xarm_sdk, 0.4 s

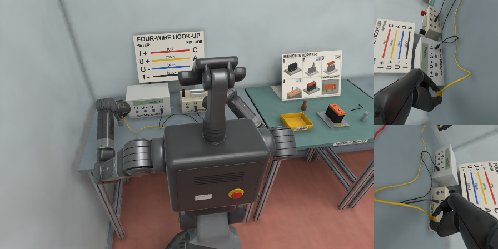R 543 -117 114, 42 -26 -87, 52 85 0, 2, tips 15 34 124, 16 57 125, 7 45 63, -10 42 56, -22 42 51. L 555 380 113, 42 33 -84, -61 79 0, 1, tips 15 -35 124, 16 -57 126, 6 -45 63, -10 -43 56, -22 -41 51. Base. Camera -481 127 892, 76 -8 -65, -12 -99 -2
right.set_servo_cartesian([543.3, -117.3, 114.3, -179.7, 29.9, 148.6])
right.set_gripper_position(13)
right.move_thumb(15.0, 34.2, 123.9)
right.move_index(15.9, 56.9, 125.4)
right.move_middle(6.9, 44.6, 62.8)
right.move_ring(-9.9, 42.0, 56.0)
right.move_little(-21.8, 42.0, 50.6)
left.set_servo_cartesian([554.9, 379.9, 112.6, 179.8, 32.5, -142.2])
left.set_gripper_position(10)
left.move_thumb(14.9, -34.6, 124.5)
left.move_index(16.3, -57.0, 126.0)
left.move_middle(6.3, -44.5, 63.0)
left.move_ring(-10.0, -42.8, 56.4)
left.move_little(-21.9, -41.3, 51.1)
base.move(0.0, 0.0, 0.0)

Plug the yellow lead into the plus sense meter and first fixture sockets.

right.set_servo_cartesian([573.7, -30.5, 111.7, -180.0, 29.3, 172.1])
right.set_gripper_position(0)
right.move_thumb(16.9, 47.9, 119.3)
right.move_index(18.8, 43.5, 120.5)
right.move_middle(6.8, 44.6, 62.6)
right.move_ring(-10.4, 41.5, 56.6)
right.move_little(-21.1, 41.2, 51.2)
left.set_servo_cartesian([573.7, 298.3, 112.3, 180.1, 32.4, -167.9])
left.set_gripper_position(3)
left.move_thumb(17.0, -50.5, 119.5)
left.move_index(18.8, -41.4, 119.9)
left.move_middle(6.3, -45.5, 63.0)
left.move_ring(-10.1, -43.0, 56.3)
left.move_little(-21.9, -42.3, 51.1)
base.move(-0.1, 0.0, 0.0)
